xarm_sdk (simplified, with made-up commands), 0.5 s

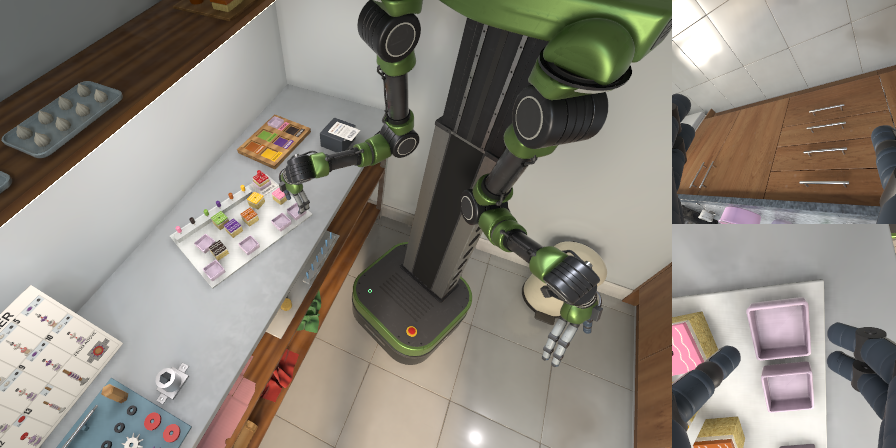R 338 -368 69, 0 0 -100, -1 100 0, 63, tips 0 -41 145, 12 39 146, -12 39 146. L 174 521 214, 21 37 -90, -97 16 -16, 126, tips 0 75 145, 12 -74 147, -12 -74 147. Base. Camera 773 397 1119, -37 -46 -81, -75 66 -3
right.set_servo_cartesian([337.6, -367.6, 69.5, 179.8, -0.2, -179.3])
right.set_gripper_position(427)
right.move_thumb(0.0, -41.1, 145.1)
right.move_index(11.5, 39.4, 146.5)
right.move_middle(-11.5, 39.4, 146.5)
left.set_servo_cartesian([174.4, 521.5, 213.7, -169.9, 23.2, -95.4])
left.set_gripper_position(850)
left.move_thumb(0.0, 75.2, 145.4)
left.move_index(11.5, -74.1, 146.5)
left.move_middle(-11.5, -74.1, 146.5)
base.move(0.0, 0.0, 0.0)

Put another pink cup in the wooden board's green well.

right.set_servo_cartesian([336.3, -370.3, 38.3, 179.8, -0.2, -178.3])
right.set_gripper_position(366)
right.move_thumb(0.0, -36.1, 145.1)
right.move_index(11.5, 34.4, 146.5)
right.move_middle(-11.5, 34.4, 146.5)
left.set_servo_cartesian([174.4, 521.3, 213.8, -170.0, 23.2, -95.5])
